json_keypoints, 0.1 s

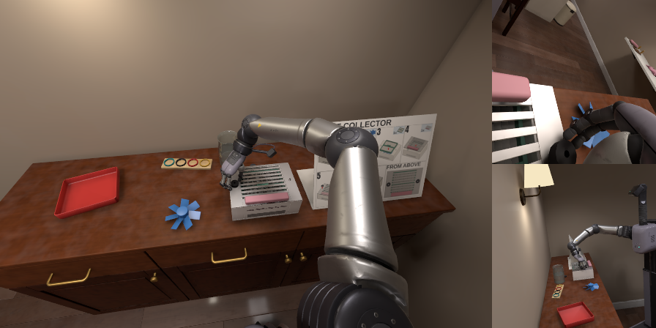R 497 -250 955, 0 -1 -100, -17 99 -1, 34, tips 12 16 105, 20 63 105, 6 62 105, -9 34 55. Base. Head -33 46. Camera 119 -47 1486, 58 -38 -72, -55 -83 0
{"arm": {"points": [497.1, -248.7, 1075.0, 501.4, -276.8, 955.3, 492.2, -223.6, 954.7], "thumb": [12.5, 16.0, 104.5], "index": [19.6, 62.7, 105.4], "middle": [5.6, 62.3, 104.9], "ring": [-8.7, 34.1, 55.1]}, "base": [0.0, 0.0, 0.000], "head": [-0.584, 0.798]}

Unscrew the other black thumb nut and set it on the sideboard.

{"arm": {"points": [496.2, -248.8, 1076.0, 484.4, -274.0, 956.1, 507.7, -224.9, 955.8], "thumb": [12.5, 16.5, 104.6], "index": [19.5, 62.7, 105.4], "middle": [5.6, 62.8, 104.9], "ring": [-8.7, 34.2, 54.4]}}
